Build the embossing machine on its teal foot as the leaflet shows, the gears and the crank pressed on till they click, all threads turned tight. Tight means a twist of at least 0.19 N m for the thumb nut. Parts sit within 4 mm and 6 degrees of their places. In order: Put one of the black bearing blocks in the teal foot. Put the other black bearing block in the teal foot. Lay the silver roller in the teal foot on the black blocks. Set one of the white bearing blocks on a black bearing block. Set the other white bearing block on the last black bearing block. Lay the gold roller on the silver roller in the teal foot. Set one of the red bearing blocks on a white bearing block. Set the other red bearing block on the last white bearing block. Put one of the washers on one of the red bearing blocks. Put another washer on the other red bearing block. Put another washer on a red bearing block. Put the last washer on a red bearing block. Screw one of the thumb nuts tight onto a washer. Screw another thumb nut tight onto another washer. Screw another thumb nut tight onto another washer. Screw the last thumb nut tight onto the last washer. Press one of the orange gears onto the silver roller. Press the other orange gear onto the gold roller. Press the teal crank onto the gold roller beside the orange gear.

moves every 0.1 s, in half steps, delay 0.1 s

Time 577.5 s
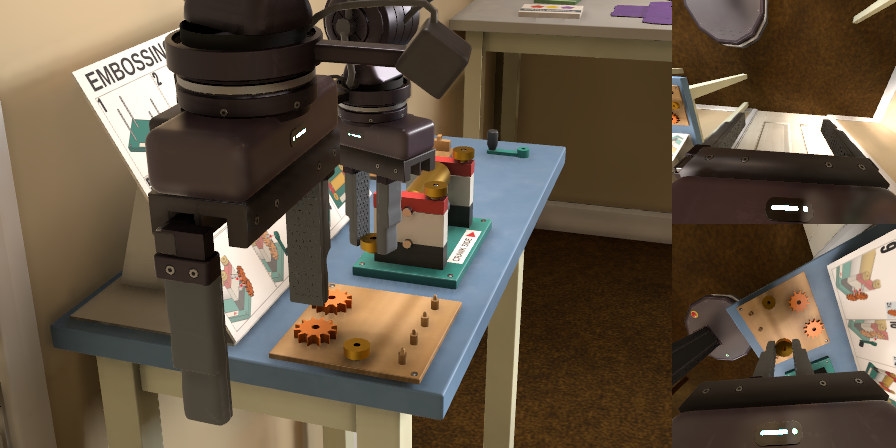C523 R507596466499600500424500565023e564495502 L490564357500600500465500406110e553474320

R525464592500486500500
R525480598500486500500
R523488599500484500500e536498553
R525490598500484500500e536514556
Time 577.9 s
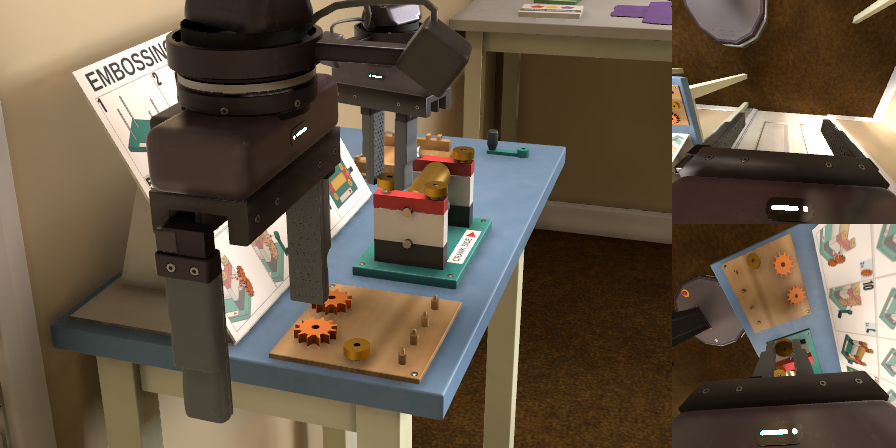C523 R512590486499600500417500556023e573487515 L490564357500600500465500406110e553474320

R526492599502484499500e539516554
R525492598500484500500e537516548
R523490599500484500500e538514544
R525490598500486500500
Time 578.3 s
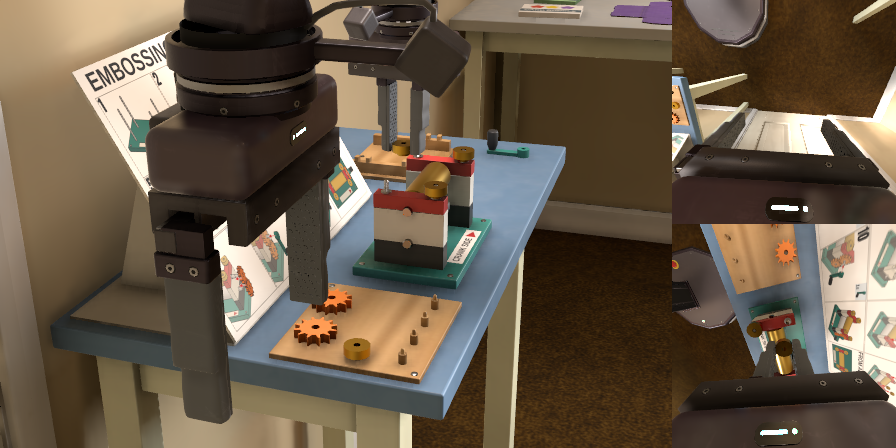C523 R517588508499600499411500545023e583490528 L490564357500600500465500406110e553475320

R524492588502486499500
R521492575500488500500e523512523
R515496553500492500500e516516518
R510498536500494500500
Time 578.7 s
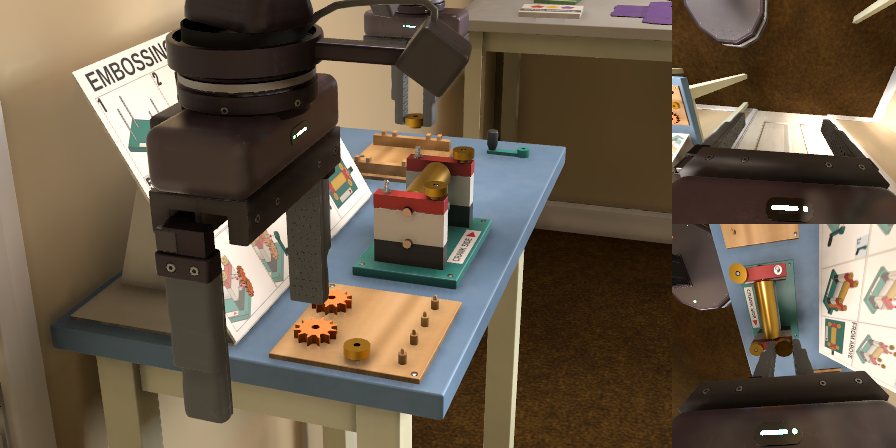C523 R521586526500600499407500537023e591491535 L490564357500600500465500406110e553475320

R506496519
hold
hold
hold
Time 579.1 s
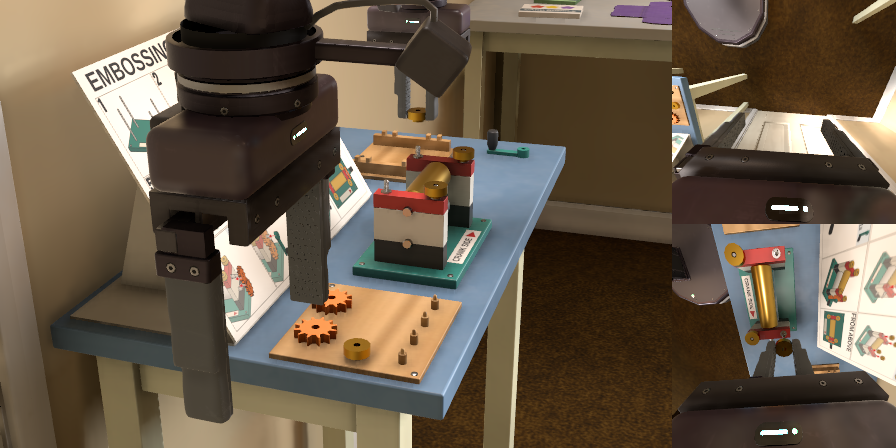C523 R522586530500600499406500535023e593492536 L490564357500600500465500406110e553475320

R503518497501500502500
R503534497
R503534500
R501524502
